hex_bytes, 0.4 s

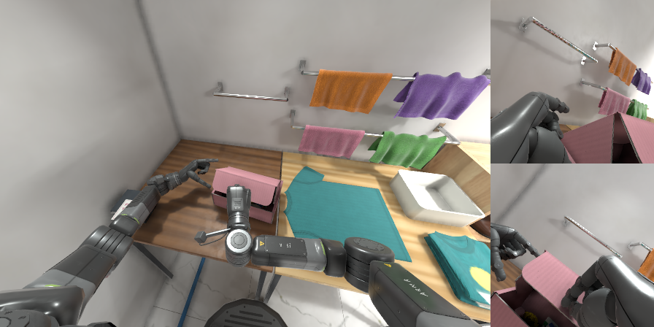R -41 507 380, -3 69 73, -2 -73 69, 0, tips 9 48 120, 20 46 124, 6 44 69, -10 41 61, -21 40 56. L -142 532 507, 96 27 -10, -22 50 -84, 72, tips 15 12 123, 15 -106 124, 6 -44 74, -10 -40 66, -21 -39 59. Base. Head 8 42. Camera 1426, 0 68 73, 100 0 0

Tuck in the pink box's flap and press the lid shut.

800800800800800800FFF8008008008168118018008008008008008007FB8077ED8207D17F07C67BD83368180277F81A80088D80F800800800800800800800800800800800800800800
